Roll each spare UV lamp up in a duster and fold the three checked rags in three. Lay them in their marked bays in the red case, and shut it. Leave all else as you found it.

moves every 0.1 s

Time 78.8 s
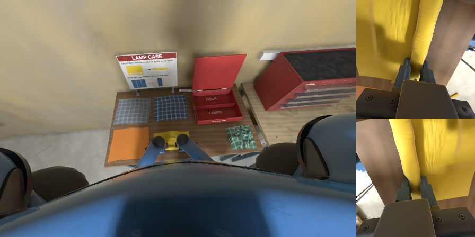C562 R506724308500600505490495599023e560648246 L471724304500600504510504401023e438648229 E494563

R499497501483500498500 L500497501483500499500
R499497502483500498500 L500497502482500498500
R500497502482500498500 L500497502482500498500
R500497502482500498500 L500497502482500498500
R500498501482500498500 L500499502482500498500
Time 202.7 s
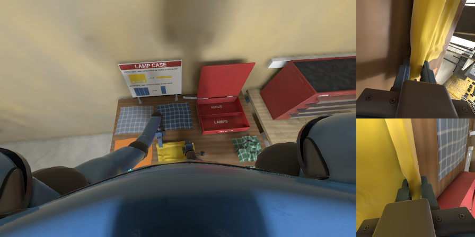C562 R517722317492570571492429570023e580643237 L467722309508570429507429430024e451640282 E494563

R500500499499500500500
R500499499
L500500500500500500505
R500500500
hold
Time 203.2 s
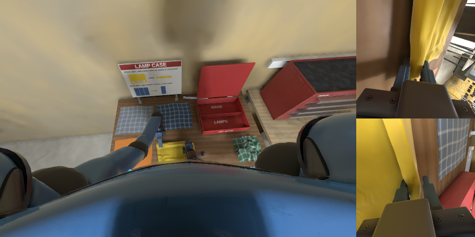C562 R517722317492571570492429570029e580643236 L467722309508571430507429430024e451640282 E494563

hold
hold
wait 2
R501495495500500500512
R501490491499500500523
R501490491492501499500
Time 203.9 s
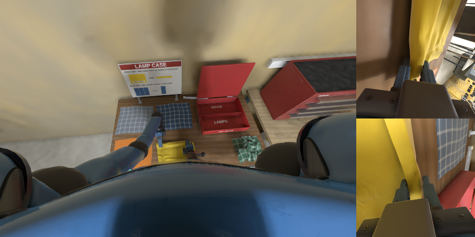C562 R517720314492572569492431572029e582642236 L467722309508571430507429430024e451640282 E494563

R501492494485501498529
R500494498482500498500
R499497501482499498500
R498498502482499498500
R499499502481500498500
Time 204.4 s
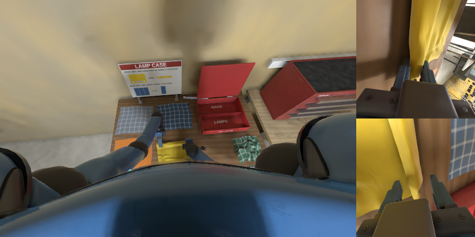C562 R517717314496591541490459591058e574644233 L467722309508571430507429430024e451640282 E494563

R499499502481500499500
R500499502482500498500
R500499502482500498500
R499499502481500498500
R500500502481500498500
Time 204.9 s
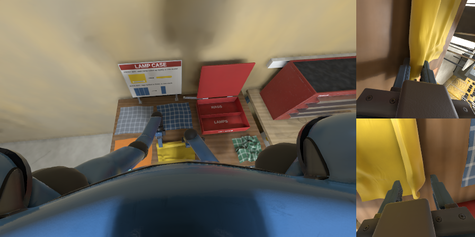C562 R517717315499600506490494599058e560648242 L467722309508571430507429430024e451640282 E494563

R500500502482500498500
R500500502482500498500
R500500503482500498500
R500500503482500497500
R500500502481500497500
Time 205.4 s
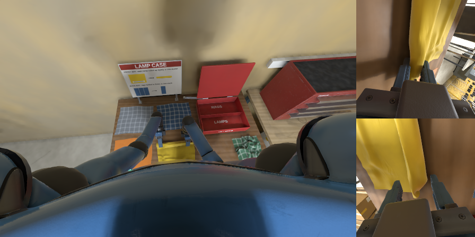C562 R517718316503596471490529595058e550649260 L467722309508571430507429430024e451640282 E494563

R500500502481500498500
R500501502482500498500
R500503500482500498500
R500506498482500498495
R500507496482500498500
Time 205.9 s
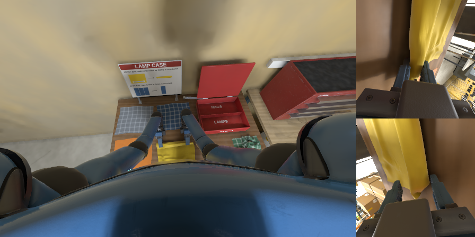C562 R517720316506579439492561579058e542645280 L467722309508571430507429430024e451640282 E494563

R500506495483500498500
R500505494490500499500
R501505494497500500495
L500499499
R501503496500500500495
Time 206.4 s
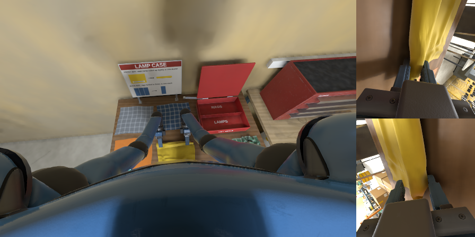C562 R517722314507571430492570571043e538640291 L467722309508571430507429430024e451640282 E494563

R501503496
R500501498500500500494
hold
R500500500
hold
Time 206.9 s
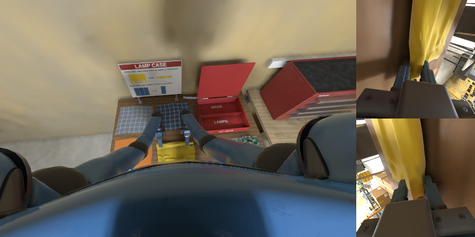C562 R517722313507571430493571570037e538641290 L467722309508571430507429430024e451640282 E494563

R500499500500500500495
hold
R500500500500500500495
hold
R500500500500500500495
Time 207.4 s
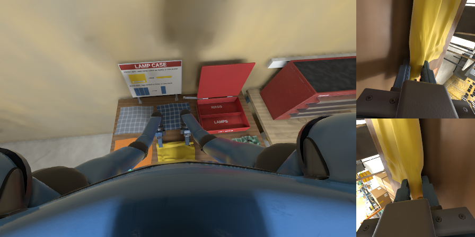C562 R517722314507571430493571570024e538640290 L467722309508571430507429430024e451640282 E494563

hold
R500499500500500500495
hold
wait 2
R500501500506500501500 L500501500506499501500
R500501500512500501500 L500501501512499502500
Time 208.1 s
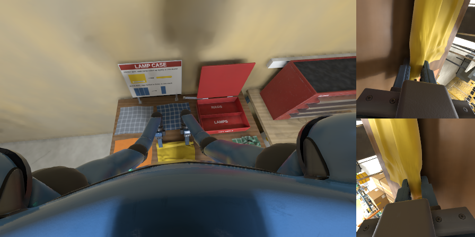C562 R517722314506575434492566575024e539642287 L467722309507575434508434425024e451642278 E494563

R500500498515500502500 L500500499515500502500
R500500498515500502500 L500500499515500502500
R500500499515500502500 L500500500516499502500
R500500501516499502500 L500501502517499501500
R500501501517499502500 L500501502517499501500
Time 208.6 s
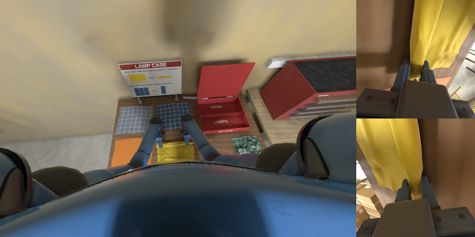C562 R517722314504592460491540591024e546648269 L467723309505592460509460409024e448648259 E494563

R500501501518500502500 L500500501517500502500
R500500500518500502500 L500500501518500502500
R500500500518499502500 L500500501519499502500
R500500501519500502500 L500500501519499502500
R500500501519500502500 L500500501519499502500
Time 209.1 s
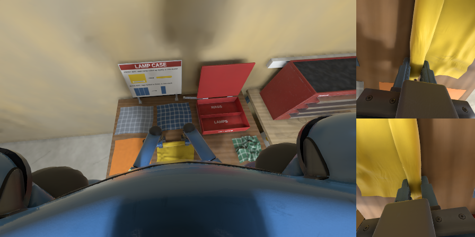C562 R517722315500600495490505599024e554649252 L467723310501600494510494401024e444649240 E494563

R500501501519500502500 L500500502519500502500
R500501501519500502500 L500500502519500502500
R500500501518499502500 L500500501519499501500
R500500501518499501500 L500500501519499501500
R500501501519500501500 L499500501518500502500
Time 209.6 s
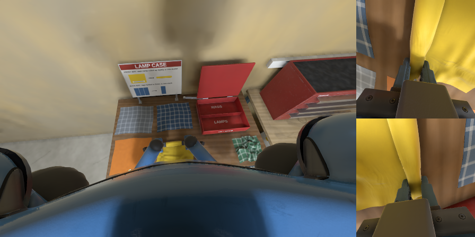C562 R517722316497595530490470595024e565647238 L467723311498595530510530405024e436647225 E494563

R501501500518500502500 L499499501518500502500
R501500500517500502500 L499499501518499502500
R501500501517500501500 L500500501517499501500
R501501501516500501500 L499500501516500501500
R501501501515500501500 L499499501515500502500
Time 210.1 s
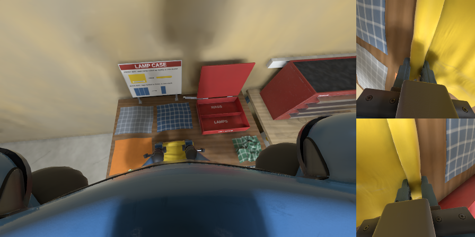C562 R516722316494581559492441580024e575644234 L467722311495581559508559420024e426643218 E494563

R501501500515500501500 L499499501514499502500
R500500500513500501500 L500499501513499501500
R500500500508500501500 L500500500508500500500
hold
hold
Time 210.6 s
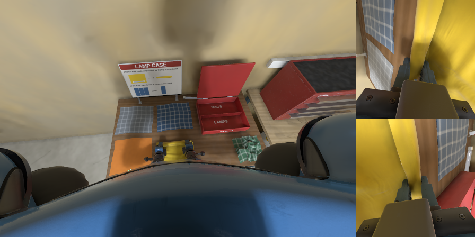C562 R516722316492570571493429570024e580643237 L467722311494571570507571430024e421643220 E494563

hold
hold
L500499500500499500510
L500499500500500500505
hold
hold
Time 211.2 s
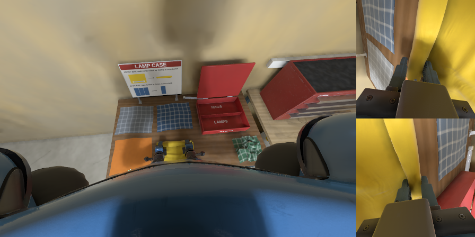C562 R517722316493570571493429570024e580643237 L467722312494571570507571430034e421643220 E494563

L500500500
hold
hold
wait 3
L500495496501500500513
L500491492499499500524
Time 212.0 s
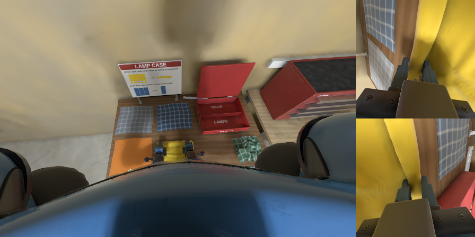C562 R516722316493570571493429570024e580643237 L467721310494571571507571430031e420642220 E494563

L500491492492499499500
L501492494485500498519
L500494497482500498500
L500497500482500498500
L501499502482501498500
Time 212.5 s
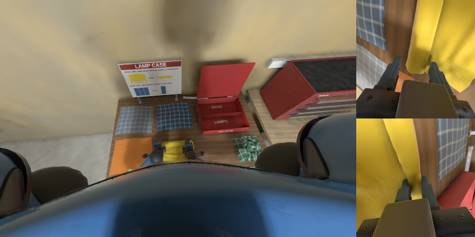C562 R516722317493570571493429570024e580643237 L467718309496588547510547413058e426643217 E494563

L501499503481501498500
L500499503481500498500
L500499502481500499500
L500499502481500499500
L500499502482500498500
